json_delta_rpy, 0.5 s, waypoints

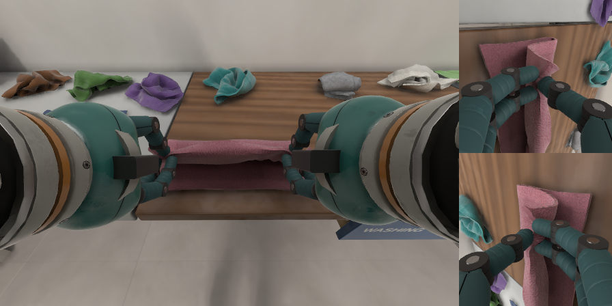R 351 -96 868, 72 0 -70, -70 0 -72, 0, tips 0 -10 146, 12 5 147, -12 6 146. L 349 97 865, 72 -2 -70, 70 0 72, 0, tips 0 10 146, 12 -5 146, -12 -5 146. Base. Head 0 45. Camera 189 0 1034, 71 0 -71, 0 -100 0

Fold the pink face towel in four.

{"right": {"position": {"x": -4.9, "y": -0.1, "z": -9.0}, "rotation": {"roll": 0.1, "pitch": -1.3, "yaw": 0.0}, "grip": 0.01, "thumb": {"thumb_x": 0.0, "thumb_y": 15.7, "thumb_z": -7.5}, "index": {"index_x": 0.0, "index_y": -10.2, "index_z": -4.6}, "middle": {"middle_x": 0.0, "middle_y": -10.3, "middle_z": -4.5}}, "left": {"position": {"x": -5.0, "y": 0.6, "z": -8.5}, "rotation": {"roll": 0.0, "pitch": -1.5, "yaw": 0.3}, "thumb": {"thumb_x": 0.0, "thumb_y": -15.7, "thumb_z": -7.5}, "index": {"index_x": 0.0, "index_y": 9.4, "index_z": -4.0}, "middle": {"middle_x": 0.0, "middle_y": 10.3, "middle_z": -4.5}}, "base": {"forward": 0.0, "left": 0.4, "turn_left": 0.0}}
